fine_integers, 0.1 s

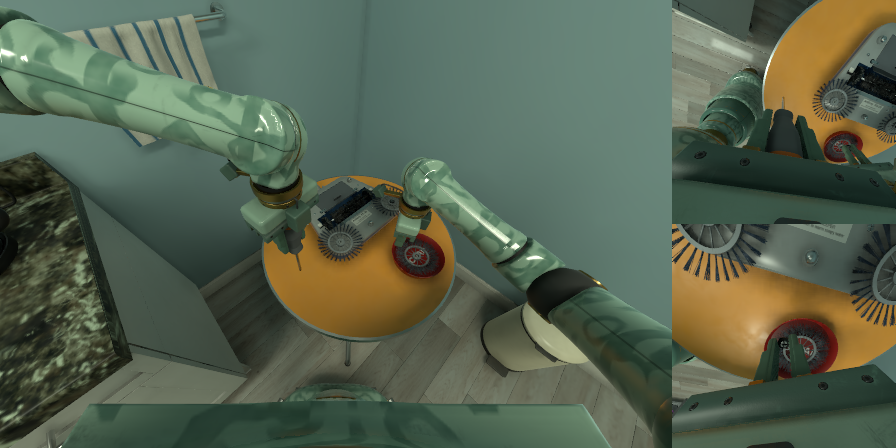R 492 -172 835, 0 1 -100, 94 -34 0, 15. L 388 83 986, 1 2 -100, 77 -64 -1, 32. Base. Head 0 52. Camera 154 0 1335, 61 0 -79, 0 -100 0
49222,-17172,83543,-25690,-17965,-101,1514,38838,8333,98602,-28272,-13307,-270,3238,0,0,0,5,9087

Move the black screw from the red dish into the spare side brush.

49466,-12773,84791,-26151,-17286,-97,33,38813,8339,98594,-28278,-13310,-263,0,-3,2,0,1,9086
